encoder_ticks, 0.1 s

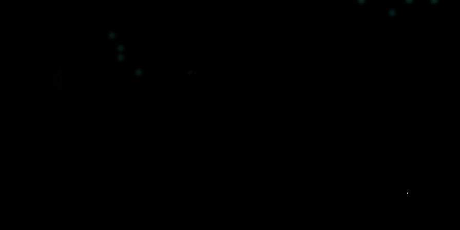R joints 46 51 8 61 -68 66 -26, 426 -761 1308, -49 -71 -50, -42 70 -58, 0. Torso joints 466. Camera 955 -998 1609, -77 50 -40, 52 85 5
2576,2628,2133,2744,1273,2803,1752,0,466

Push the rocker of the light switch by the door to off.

2535,2620,2136,2749,1289,2836,1766,40,466
